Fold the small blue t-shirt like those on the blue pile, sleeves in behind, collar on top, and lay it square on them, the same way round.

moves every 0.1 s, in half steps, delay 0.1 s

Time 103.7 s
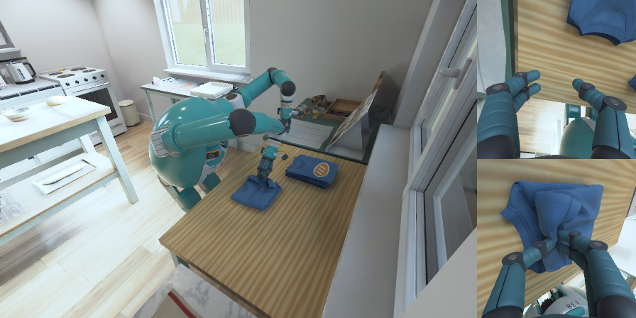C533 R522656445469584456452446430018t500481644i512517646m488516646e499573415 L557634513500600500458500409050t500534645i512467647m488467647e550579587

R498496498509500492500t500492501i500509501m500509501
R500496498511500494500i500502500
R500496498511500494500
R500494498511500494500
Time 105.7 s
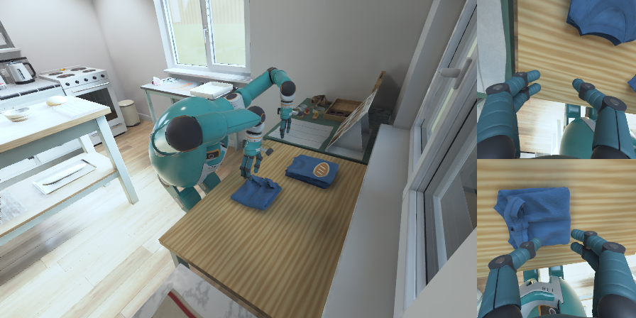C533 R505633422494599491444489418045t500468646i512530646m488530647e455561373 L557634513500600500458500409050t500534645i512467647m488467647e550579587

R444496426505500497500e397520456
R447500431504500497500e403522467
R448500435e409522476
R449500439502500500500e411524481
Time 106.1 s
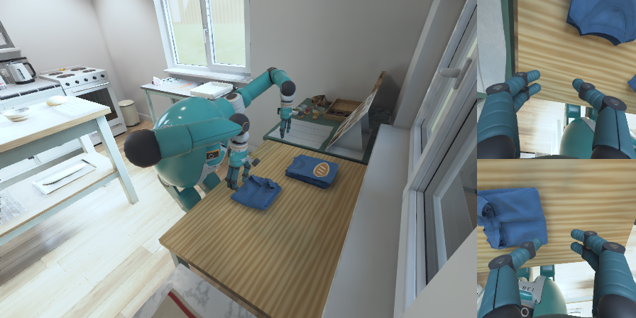C533 R494633408497600495443494418045t500468646i512530646m488530647e438565366 L557634512500600500458500409050t500534645i512467647m488467647e550578587

R449500439504500499500e410526488
R446502437
R446504437502500500500
R448504437502500500500
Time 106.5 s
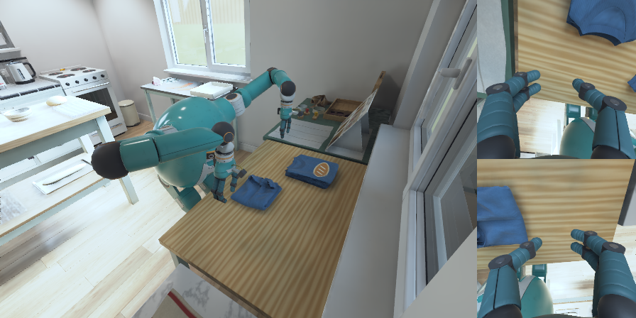C533 R483633395498600497443496418045t500468646i512530646m488530647e418571363 L557634513500600500458500409050t500534645i512467647m488467647e550578587

R446504437502500498500
R447504439502500498500
R452506446
R458508453502500500500
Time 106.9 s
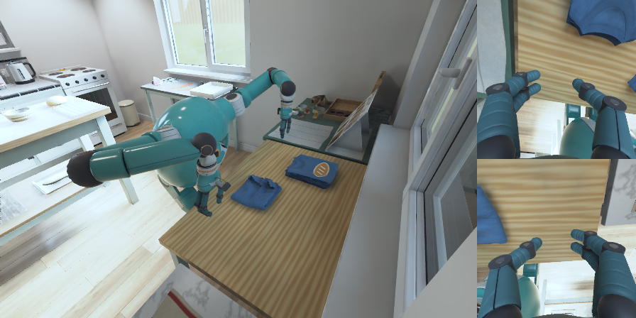C533 R471634380500600499443499418045t500468646i512530646m488530647e396579366 L557634513500600500458500409050t500534645i512467647m488467647e550578587

R468506464
R479504476
R489502488
hold
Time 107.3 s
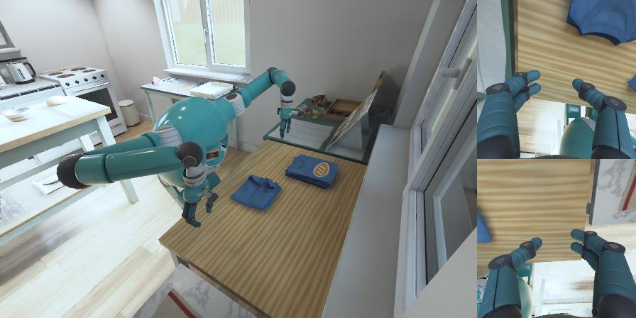C533 R465635374500600500443500418045t500468646i512530646m488530647e390581368 L557634513500600500458500409050t500534645i512467647m488467647e550578587

hold
hold
hold
L494500489
L487500478502502500500
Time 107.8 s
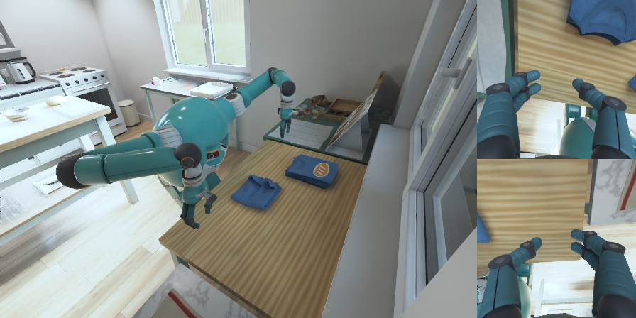C533 R464635373500600499443499418045t500468646i512530646m488530647e390581369 L557634512500600500459500409050t500534645i512467647m488467647e550578586

L480500463504502497500
L474500452504504497500
L466500442504504497500e541484428
L462500434505504497500e544482414
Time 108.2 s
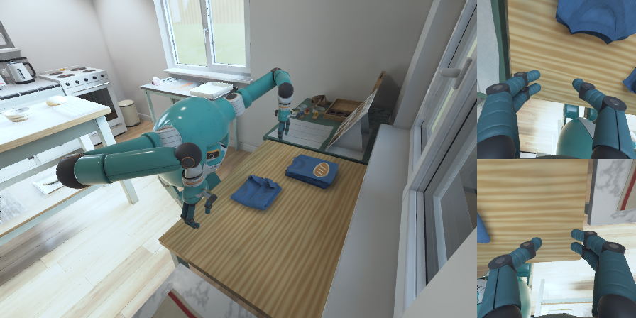C533 R464635373500600499443499418045t500468646i512530646m488530647e390581368 L553634505501600502457502410050t500534645i512467647m488467647e556578578

L461500430505506497500
L461500430505506497500
L462500432505504497500
L462500432505504497500
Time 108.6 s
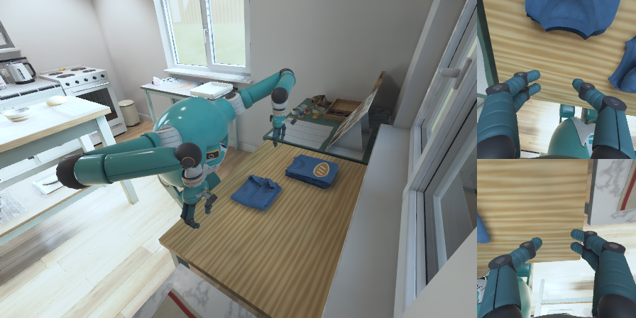C533 R464635373500600499443499418045t500468646i512530646m488530647e390581368 L544634489504600507453508412050t500534645i512467647m488467647e566574553

L462500432505506497500e512486400
L462500432504506497500e502484402
L460500433504506497500
L462500432505504497500
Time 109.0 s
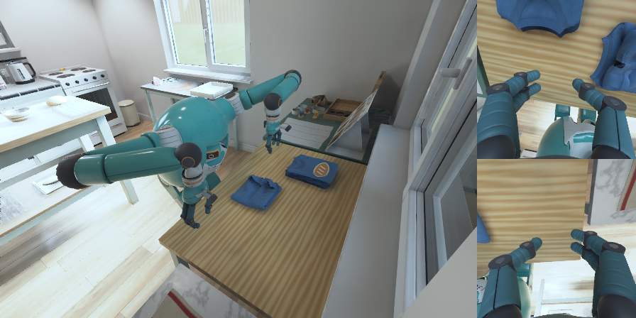C533 R464635373500600499443499418045t500468646i512530646m488530647e390581368 L537634476507599510451512414050t500534645i512467647m488467647e568572536

L462502434505504497500
L462502434505506497500
L462502434505504497500
L464504434505502497500e466494413
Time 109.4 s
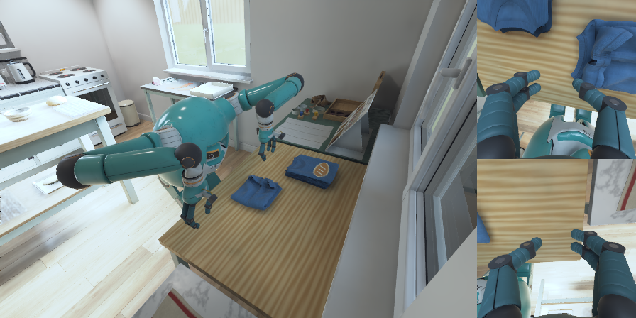C533 R464635373500600499443499418045t500468646i512530646m488530647e390581368 L528634460510598515447518417050t500534645i512467647m488467647e563571510

L464510434507502494500
L462514434507502494500
L462520434507502494500
L462522434507502494500
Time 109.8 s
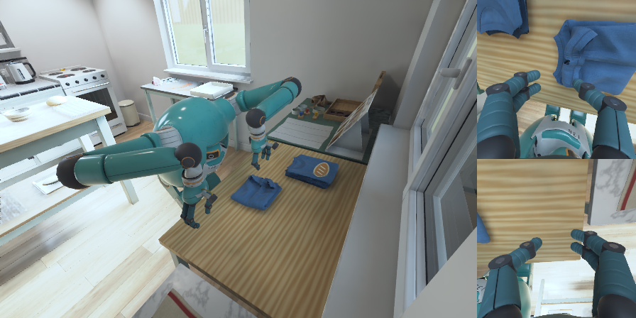C533 R464635373500600499443499418045t500468646i512530646m488530647e390581368 L520636446514597521447525419050t500534645i512467647m488467647e554572491

L463526436505502495500
L464530436505502495500
L464532436507502496500
L464532436507500496500
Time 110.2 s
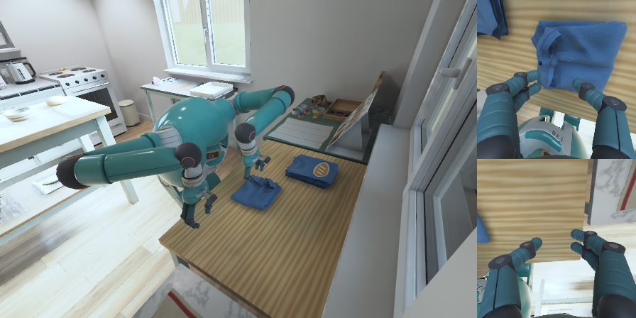C533 R464635373500600499443499418045t500468646i512530646m488530647e390581368 L513641433517595525447530421050t500534645i512467647m488467647e545576479

L468530443505500495500
L472528451503502495500
L478520464504502497500
L487514474
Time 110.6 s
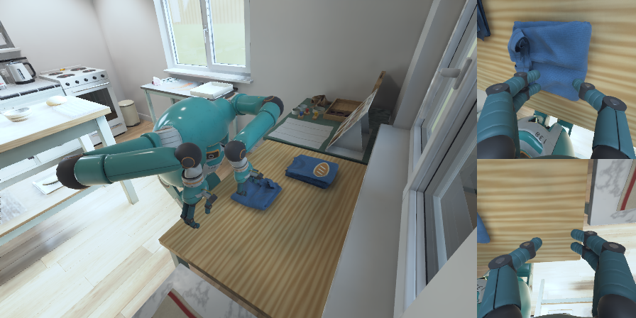C533 R464635373500600499443499418045t500468646i512530646m488530647e390581368 L506648421520593530448536423050t500534645i512467647m488467647e532582467

L493508487
hold
hold
hold
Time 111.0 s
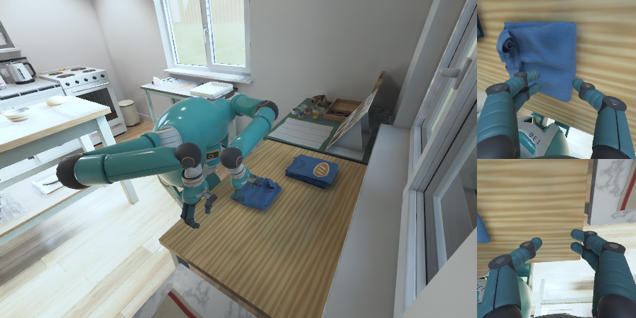C533 R464635373500600499443499418045t500468646i512530646m488530647e390581368 L504650418521593531448537423050t500534645i512467647m488467647e528584464

L500504500
L502508500
L502514500
L500520498
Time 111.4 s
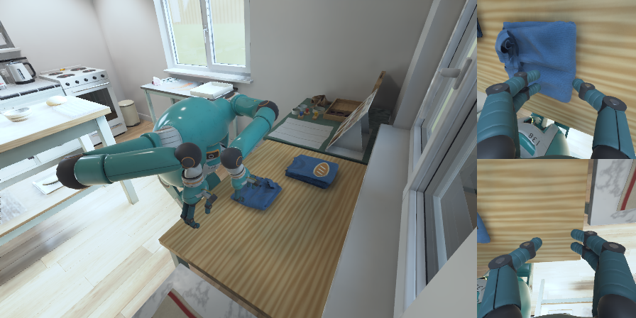C533 R464635373500600499443499418045t500468646i512530646m488530647e390581368 L504651418521593531448537423050t500534645i512467647m488467647e528585464

L500524498
L500526498
L500526498
L500524498
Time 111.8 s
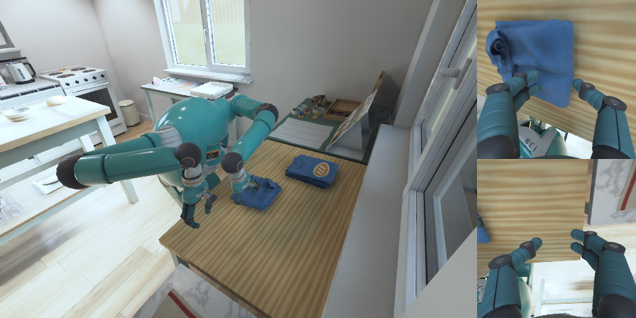C533 R464635373500600499443499418045t500468646i512530646m488530647e390581368 L504655417521593531448537423050t500534645i512467647m488467647e528587463

L500518500
L500510500500502498500
L500504500
L500502500500500500500
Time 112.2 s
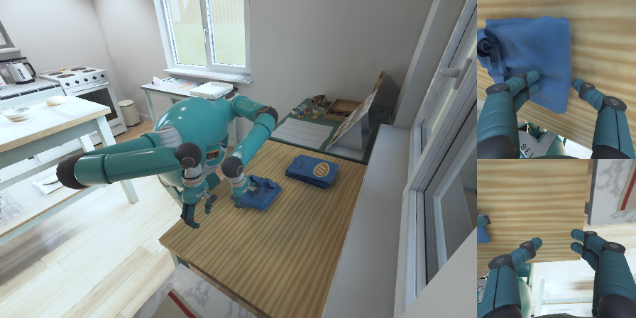C533 R464635373500600499443499418045t500468646i512530646m488530647e390581368 L504659417521593531448537423050t500534645i512467647m488467647e527590462

hold
hold
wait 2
L500502500
hold
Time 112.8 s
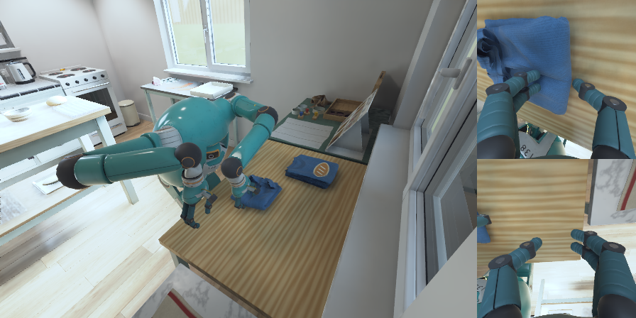C533 R464635373500600499443499418045t500468646i512530646m488530647e390581368 L504660417521593531448537423050t500534645i512467647m488467647e527590462

L502504502
hold
L500504502
hold
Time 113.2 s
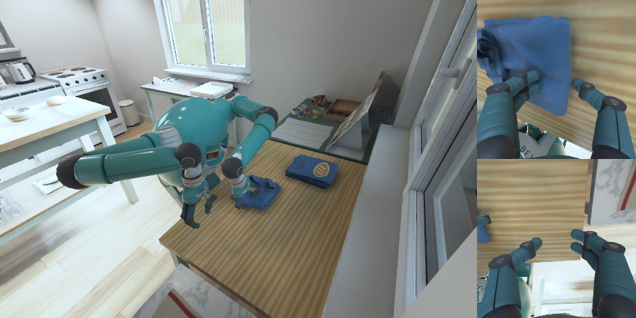C533 R464635373500600499443499418045t500468646i512530646m488530647e390581368 L504660417521593531448537423050t500534645i512467647m488467647e528590462

hold
hold
Lt500495500i500505500m500505500
hold
Lt500495500i500505500m500505500
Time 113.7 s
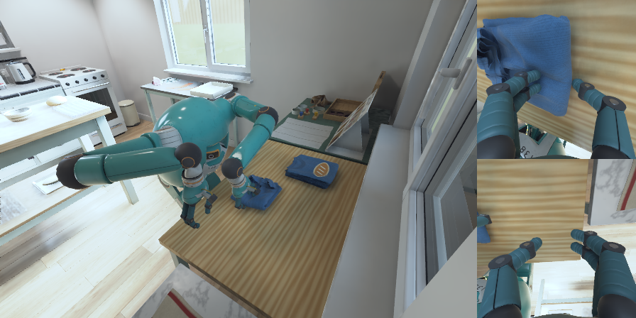C533 R464635373500600499443499418045t500468646i512530646m488530647e390581368 L504661417521593531448537423046t500532645i512469647m488469647e528590463

Lt500495500i500505500m500505500
Lt500495500i500505500m500505500
Lt500495500i500505500m500505500
Lt500495500i500505500m500505500
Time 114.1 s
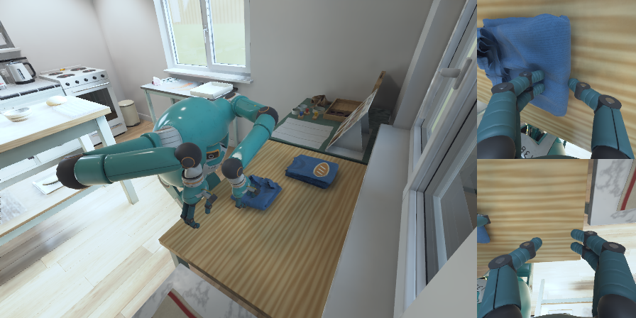C533 R464635373500600499443499418045t500468646i512530646m488530647e390581368 L504661417521593531448537423033t500525645i512475647m488476647e528590463

Lt500495500i500505500m500505500
Lt500495500i500505500m500505500
Lt500495500i500505500m500505500
Lt500495500i500505500m500505500
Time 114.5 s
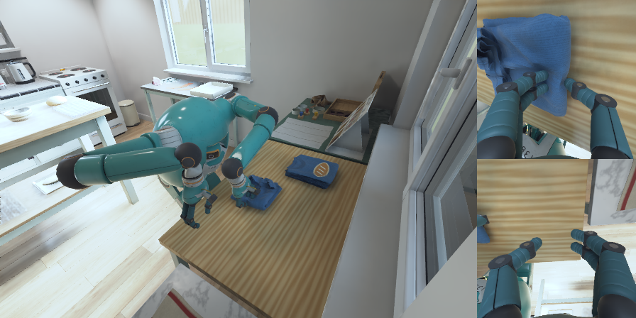C533 R464635373500600499443499418045t500468646i512530646m488530647e390581368 L504661417521593531448537423023t500520645i512480647m488480647e528590463

Lt500495500i500505500m500505500
Lt500495500i500506500m500505500
Lt500495500i500506500m500505500
Lt500495500i500506500m500506500
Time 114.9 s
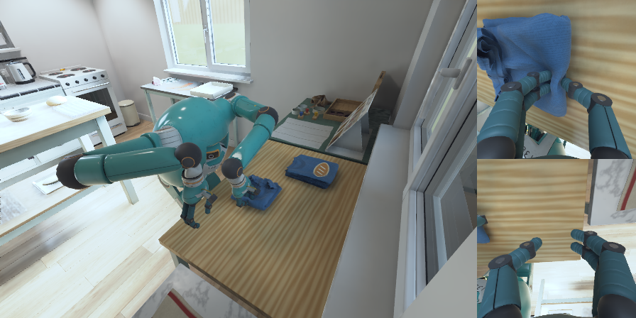C533 R464635373500600499443499418045t500468646i512530646m488530647e390581368 L504661417521593531448537423012t500515646i512485647m488485647e528590463

Lt500495500i500506500m500506500
Lt500494499i500507499m500507499
Lt500494499i500507499m500507499
Lt500493499i500508499m500508499
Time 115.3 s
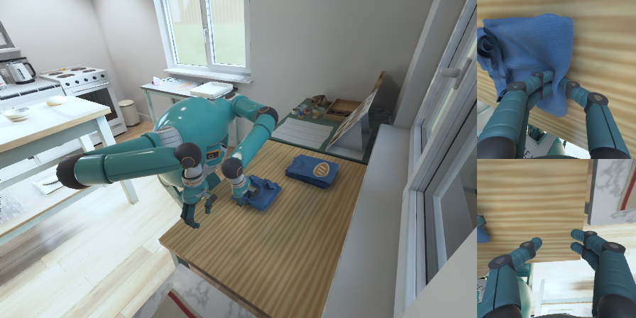C533 R464635373500600499443499418045t500468646i512530646m488530647e390581368 L504661417521593531448537423004t500511647i512491648m488489648e528590462

Lt500498499m500508499
Li500509499m500504499
Lt500489496i500509496m500510496
Lt500476488i500517490m500519490
Lt500465479i500525484m500527484
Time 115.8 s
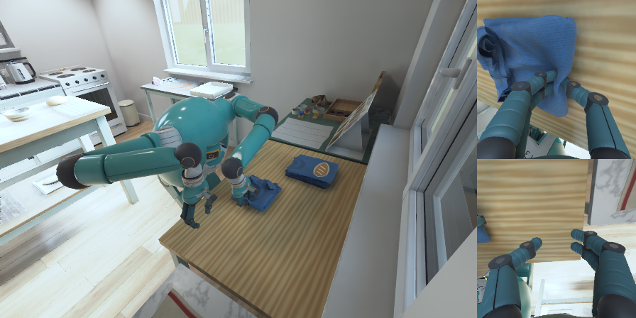C533 R464635373500600499443499418045t500468646i512530646m488530647e390581368 L504661417521593531448537423003t500512647i512494648m488491648e528590462

Lt500464477i500528483m500529483
Li500527484
hold
hold
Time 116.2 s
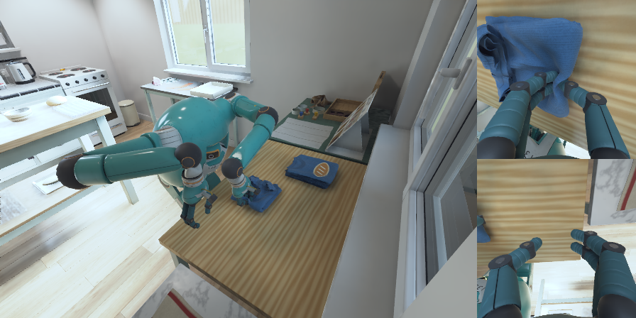C533 R464635373500600499443499418045t500468646i512530646m488530647e390581368 L504661417521593531448537423000t500509646i512495647m488492648e528590462

hold
L500502500
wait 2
L500502498
hold
L500502500
hold
L500502500
hold
L500502500
hold
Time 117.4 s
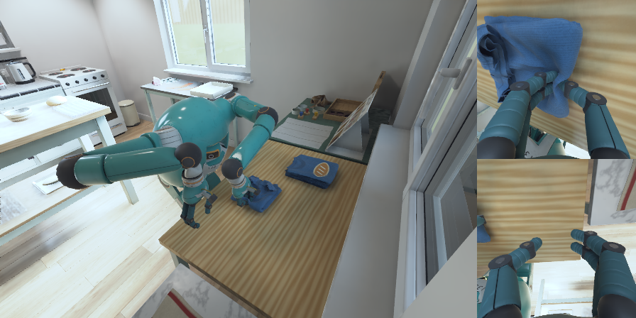C533 R464635373500600499443499418045t500468646i512530646m488530647e390581368 L504661417521593531448537423000t500509646i512495647m488492648e527590462

L500502500
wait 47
L500494500
L502486502
L502478502
L503470504498500500500
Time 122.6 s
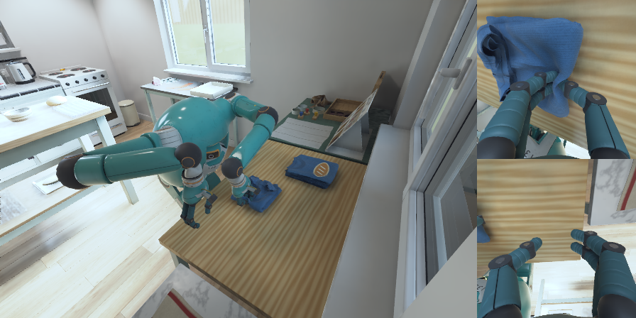C533 R464635373500600499443499418045t500468646i512530646m488530647e390581368 L504660417521593531448538424000t500509646i512495647m488492648e528590463

L503460505498500502500t500467478
L506456507498500502500
L506456507498500502500
L506456507
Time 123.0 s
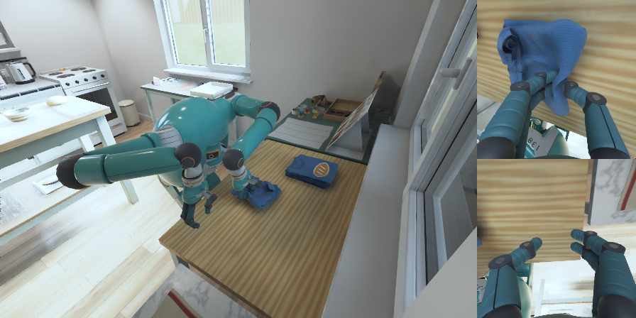C533 R464635373500600499443499418045t500468646i512530646m488530647e390581368 L505652419520593530447536423000t500509646i512495647m488492648e530585465

L506456509496498503500
L506456511495500503500
L509458513495500503500
L509458514495500505500
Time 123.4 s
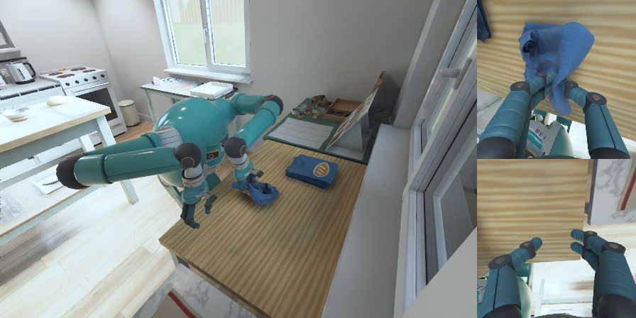C533 R464635373500600499443499418045t500468646i512530646m488530647e390581368 L506642420519595527447533422000t500509646i512495647m488492648e533579468

L511458516495500505500
L512458518495500503500
L514460520495500503500
L514460520495500505500
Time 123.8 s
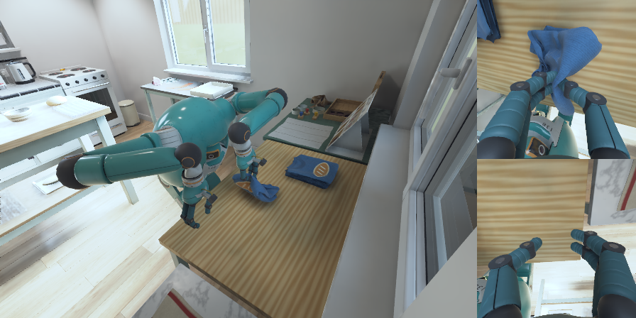C533 R464635373500600499443499418045t500468646i512530646m488530647e390581368 L509632424516596522446527421000t500509646i512495647m488492648e540573475

L514460520493500506500
L514462520493500506500
L515462522495498505500
L515462522495498503500
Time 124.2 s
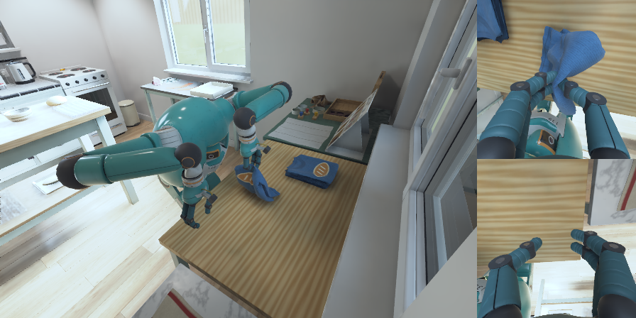C533 R464635373500600499443499418045t500468646i512530646m488530647e390581368 L512624429512598517445521419000t500509646i512496647m488492647e545569482

L515462522495500503500e517476533
L515464523493502504500
L515466523492502502500
L517466523492502502500i500525485
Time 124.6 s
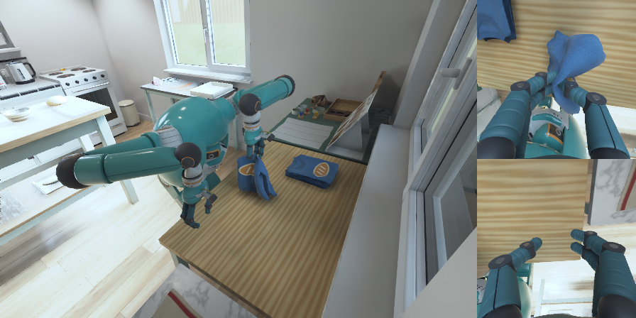C533 R464635373500600499443499418045t500468646i512530646m488530647e390581369 L515617433510599513444516419000t500509646i512496647m488492647e548565488

L517466525492502502500
L517466525493502504500
L518468527493502504500
L518468527492502502500
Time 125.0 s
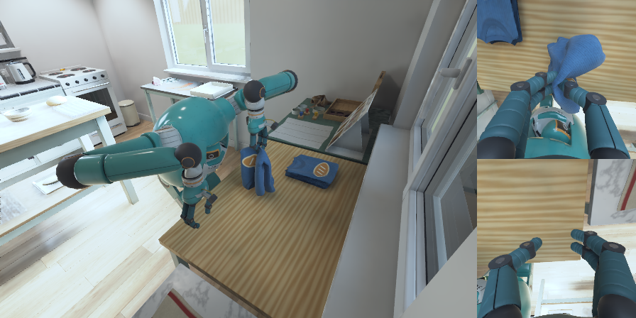C533 R464635373500600499443499418045t500468646i512530646m488530647e390581368 L518610438508599507443510419000t500509646i512496647m488492647e553563496

L518468529492502502500
L518470529492502502500
L520474527494502501500
L517478523494500501500
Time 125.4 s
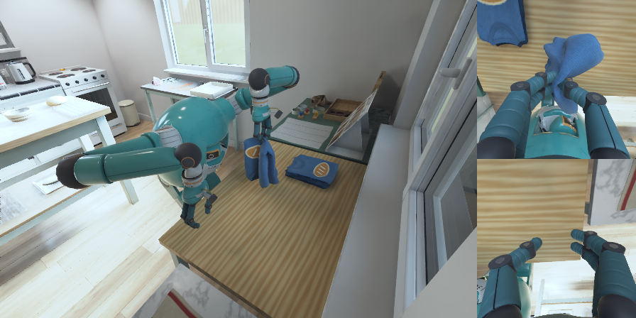C533 R464635373500600499443499418045t500468646i512530646m488530647e390581369 L522603444507600500441504419000t500509646i512496647m488492647e556561506

L512482518496500501500
L509488513496500501500
hold
L502498502
